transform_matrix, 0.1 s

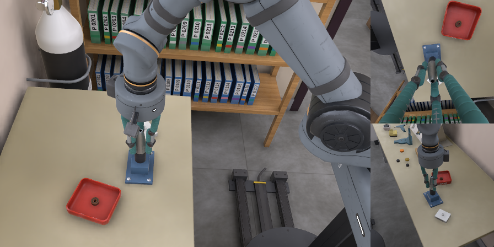R 551 -141 97, 0 1 -100, 81 59 0, 26. Camera 511 371 781, -7 -65 -76, -100 0 10
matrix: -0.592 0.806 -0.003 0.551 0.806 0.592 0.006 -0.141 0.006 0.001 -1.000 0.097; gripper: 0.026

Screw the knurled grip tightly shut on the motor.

matrix: -0.162 0.987 -0.007 0.553 0.987 0.162 0.003 -0.141 0.004 -0.007 -1.000 0.096; gripper: 0.000
